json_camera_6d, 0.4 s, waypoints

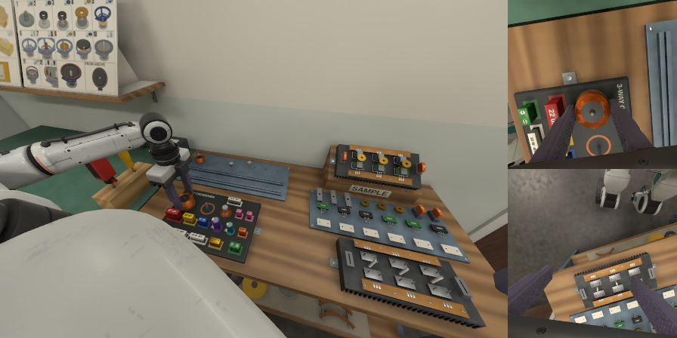R 364 166 171, 0 77 64, -75 -42 50, 128. L -233 101 570, 0 77 64, 26 -62 74, 55. Base. Head 41 40. Camera 472, 0 -77 -64
{"right": {"position": [0.364, 0.166, 0.171], "rotation": [-0.659, 0.483, -0.576, -0.752, -0.424, 0.504], "gripper": 0.128}, "left": {"position": [-0.233, 0.101, 0.570], "rotation": [-0.967, -0.164, 0.196, 0.255, -0.621, 0.741], "gripper": 0.055}, "base": [0.000, 0.000, 0.000], "head": [0.717, 0.697]}

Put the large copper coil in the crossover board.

{"right": {"position": [0.364, 0.167, 0.171], "rotation": [-0.659, 0.484, -0.576, -0.752, -0.424, 0.504], "gripper": 0.128}, "left": {"position": [-0.234, 0.103, 0.572], "rotation": [-0.967, -0.164, 0.196, 0.256, -0.622, 0.740], "gripper": 0.065}, "base": [0.000, 0.000, 0.000], "head": [0.717, 0.697]}
